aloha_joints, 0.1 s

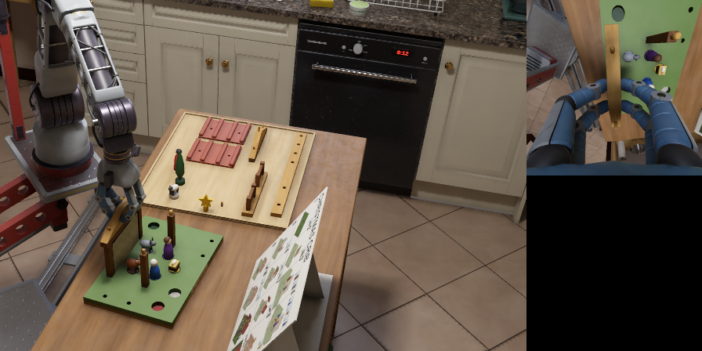R joints 94 17 105 0 58 -41, 254 -504 162, 0 -1 -100, 60 -80 1, 12, tips 18 -14 146, 18 14 146, -18 15 146, -18 -13 146. Torso joints 383. Base. Camera -266 -1791 1253, 47 66 -58, 83 -55 5
[1.645, 0.297, 1.827, -0.002, 1.009, -0.723, 0.09, 0.018, -0.014, 0.146, 0.018, 0.014, 0.146, -0.018, 0.015, 0.146, -0.018, -0.013, 0.146, 0.383, 0.000, 0.000, 0.000]

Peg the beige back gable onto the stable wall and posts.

[1.645, 0.296, 1.827, -0.003, 1.008, -0.722, 0.07, 0.018, -0.015, 0.146, 0.018, 0.014, 0.146, -0.018, 0.015, 0.146, -0.018, -0.013, 0.146, 0.383, 0.000, 0.000, 0.000]
